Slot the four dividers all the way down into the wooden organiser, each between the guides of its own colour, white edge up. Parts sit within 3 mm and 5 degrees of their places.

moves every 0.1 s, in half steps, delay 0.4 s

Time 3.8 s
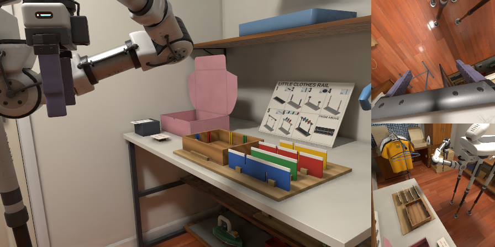C511 R454511352500600501474499596110e491483428

hold
B504501500
B514503500
B529506500
B544508500
B555511500
B561512500
B563513500
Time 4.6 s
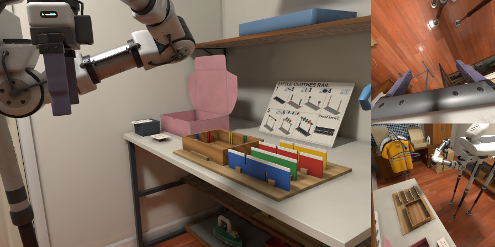C511 R456511353501600501474499596110e493483429

B561512500
B555511499
B545509499
B532506500
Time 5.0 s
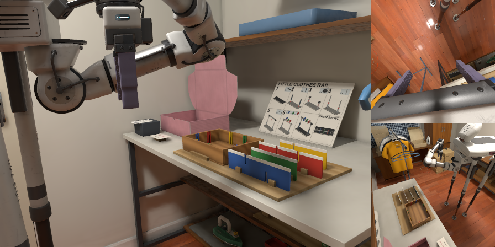C511 R477511363500600501474499596110e511483438

B518503500
hold
hold
hold
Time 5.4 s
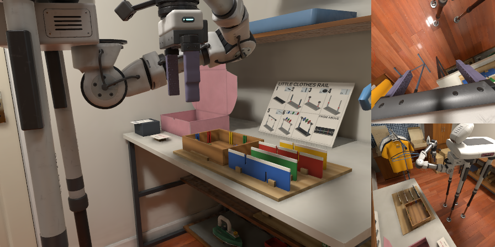C511 R497511373500600501474499596110e532483449

hold
hold
hold
hold
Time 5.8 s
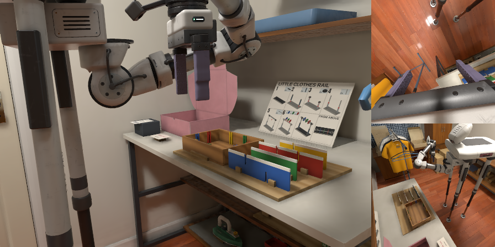C511 R499511374500600501474499596110e537483451

R512508516500506500460e494500528
R528518536500512500460e482496566
R549530565500520500460e462492611
R564540587498526499500e437486641
R574546602498530499460e422498647
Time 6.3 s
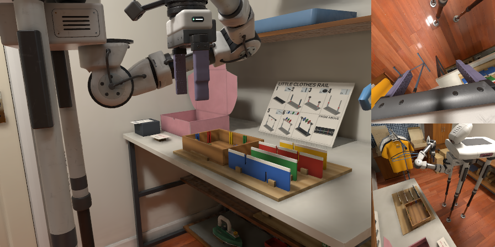C511 R499511374500600501474499596110e536483451

R577546606501530498460e418508633
R580546608501530498464e415518618
R580546608501530498500e415520602
R581546610500532500500e419528586
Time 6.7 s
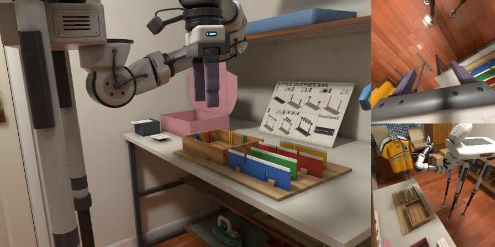C511 R506516383500600501484499599088e529481471

R580546612500532500500e433550568
R581546610501530498500e434536558
R581548610503530499500e441524545
R579546609503532499500e451526535
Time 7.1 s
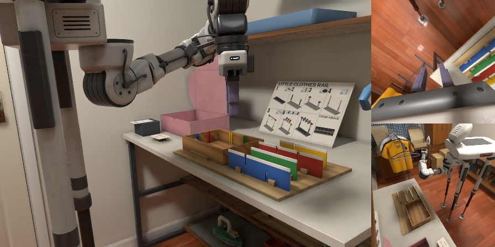C511 R524527407500600500507500600030e512485496

R578548607501532498500e466542525
R577548601501530498500e472544521
R575548600501530498500e482536513
R572546594502530501500
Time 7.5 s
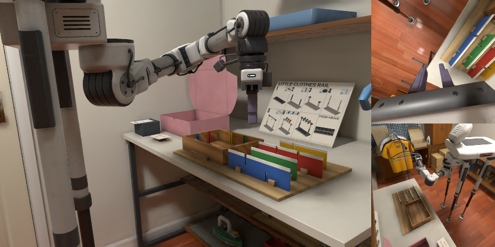C511 R540536430500600500529500596030e498492508

R569548590502530501500
R567548587501532498500
R562548582501532498500
R557546575500532500500e512516495
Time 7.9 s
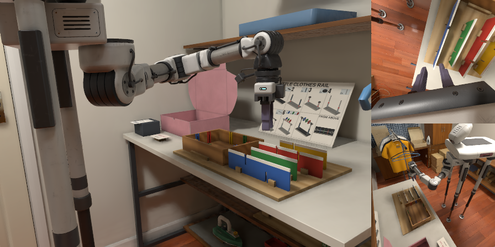C511 R556546451500600499549501587030e491500513

R553548565502530501500
R548546558503530499500
R541546550501530498500
R531536535500524500500
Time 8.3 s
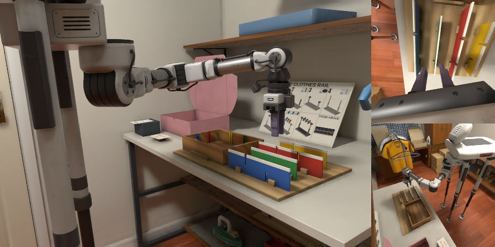C511 R569555470499600499567501575030e491507514

R520526522500516500500
R510512510501510498500
hold
hold
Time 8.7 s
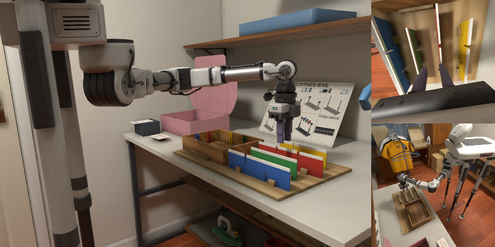C511 R579564482499600500581501559030e494510512

hold
hold
hold
R501500498
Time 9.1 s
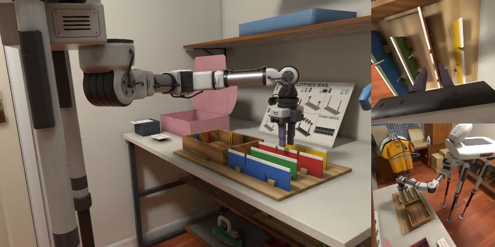C511 R581568486499600500586501552030e495512511

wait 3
R504524497
R506548497
R504566497
R500562500e499526497
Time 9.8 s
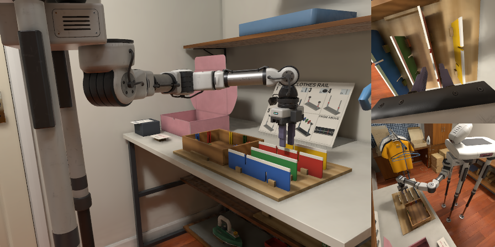C511 R582568485499600500586501552030e496512511

R499548502e498516499
R499530502500500500470
R500516500
hold
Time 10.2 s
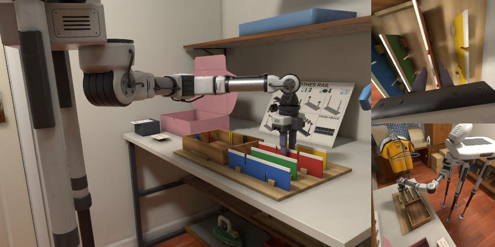C511 R582576485499600500586501552030e496517510

hold
hold
hold
hold
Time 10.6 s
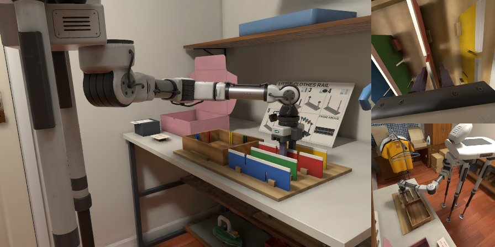C511 R582583485499600500586501552029e496519510

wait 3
R498500499
hold
hold
R497484501
R497462501
R500436500
R501420498
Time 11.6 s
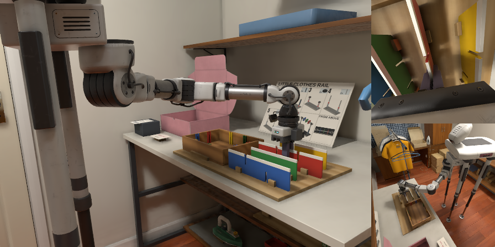C511 R582583485500600500585500552003e496519510

R500414500e504454502
R498418504e495454504
R488430518e485460510
R475446537
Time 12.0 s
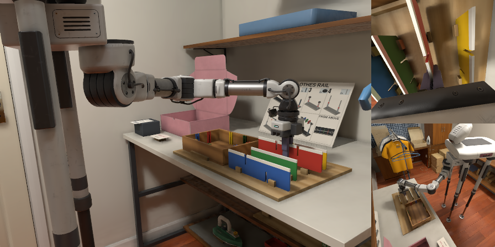C511 R582577485499600500585501552003e496517511

R456468565
R439488587
R429502600e416504534
R429502600501500498500e413498530
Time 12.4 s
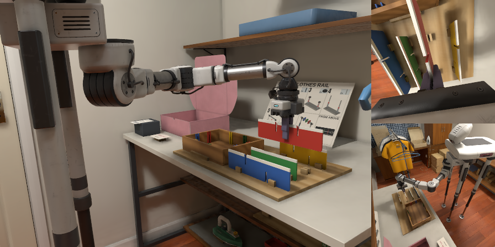C511 R581560486499600500586501552003e495508511

R430502599e419498524
R430502599e426502519
R430504599e429504513
R430504599e432502511
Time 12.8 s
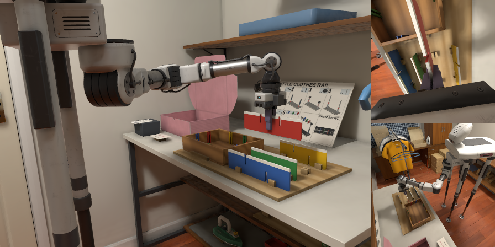C511 R570556502499600500586501552003e482507517

R428504598e436500508
R432504595e441500504
R444504577
R461506554
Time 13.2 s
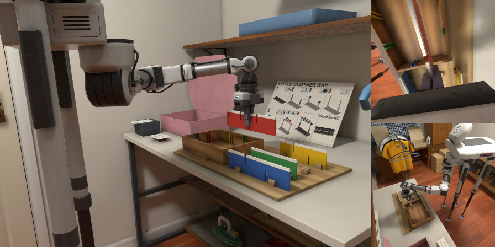C511 R556557522500600500586500552003e466507522

R480512528
R492520510
R500516500
hold
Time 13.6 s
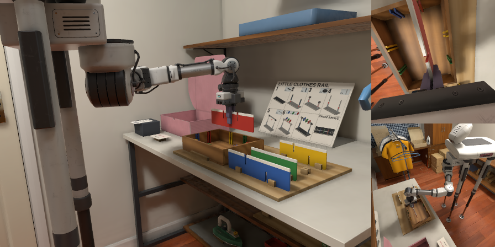C511 R542558541500600500586500552003e454508523

hold
R499508497
R500518496
R500524496
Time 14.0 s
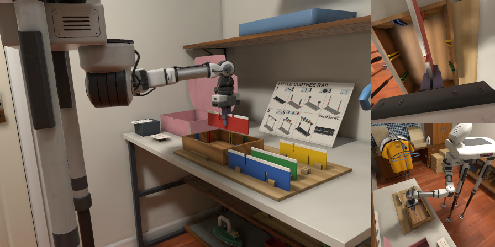C511 R540561545500600500586500552003e452510523

R501524498
R500522500
R500520500
R500518500e500502500
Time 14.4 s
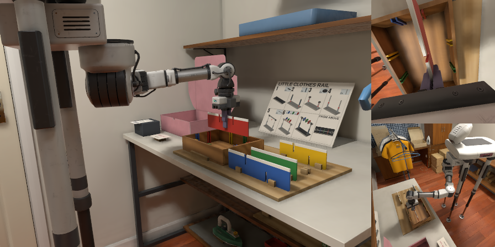C511 R539563544500600500586500552003e452511523

R500520500
R500524500
R500532500
R500538500
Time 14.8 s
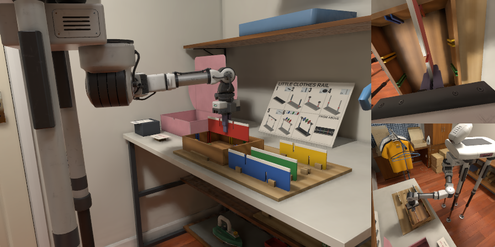C511 R540568544500600500586500552003e452513523

R500542500
R500540500
R500534500
R500524500
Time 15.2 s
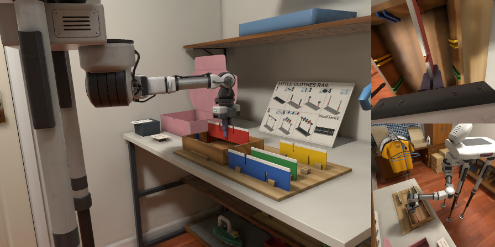C511 R540573544500600500586500552003e452515522

R500514500
R500506500
hold
hold
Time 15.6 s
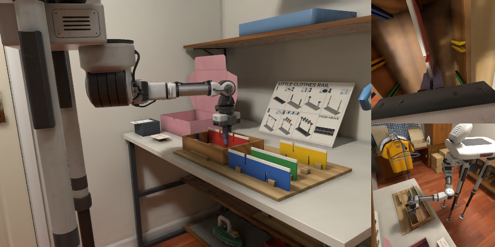C511 R540581544500600500586500552003e452520522

R500502500500500500519
hold
hold
hold
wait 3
